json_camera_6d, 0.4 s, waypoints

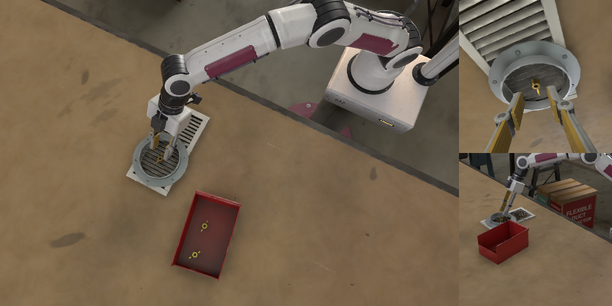R -197 -14 945, -29 58 76, 79 59 -14, 38. Camera 985, 1 -26 -97
{"arm": {"position": [-0.197, -0.014, 0.945], "rotation": [0.533, -0.563, 0.632, 0.795, 0.590, -0.145], "gripper": 0.038}}

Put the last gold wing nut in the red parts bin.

{"arm": {"position": [-0.206, 0.010, 0.977], "rotation": [0.537, -0.569, 0.623, 0.795, 0.589, -0.146], "gripper": 0.038}}
